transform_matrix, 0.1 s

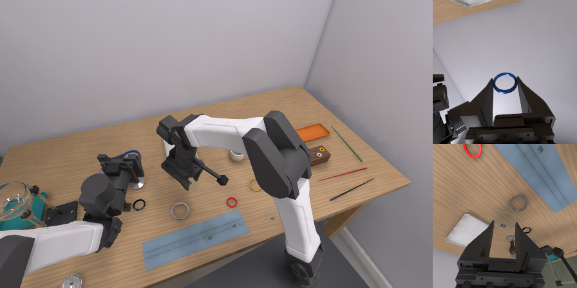R 419 -132 135, 19 15 -97, -49 87 4, 44. L 532 18 224, 91 -40 6, 40 92 3, 49. Camera 26 -35 747, 62 -30 -73, -43 -90 0
right matrix: -0.849 -0.494 0.188 0.419 -0.473 0.869 0.147 -0.132 -0.236 0.036 -0.971 0.135; gripper: 0.044
left matrix: 0.072 0.400 0.914 0.532 0.004 0.916 -0.402 0.018 -0.997 0.033 0.064 0.224; gripper: 0.049

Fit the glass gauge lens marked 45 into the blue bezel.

right matrix: -0.824 -0.533 0.193 0.427 -0.504 0.845 0.180 -0.130 -0.259 0.050 -0.965 0.176; gripper: 0.042
left gripper: 0.048
